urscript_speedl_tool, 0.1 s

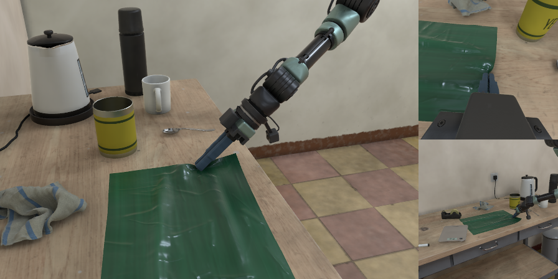R -22 475 809, -70 70 -14, -17 3 98, 2. Camera 490, 0 46 89, 100 1 0

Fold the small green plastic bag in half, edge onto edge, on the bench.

speedl(in_tool([0.012, 0.046, -0.011, 0.00, 0.00, 0.00]), a=5)
rq_move(241)
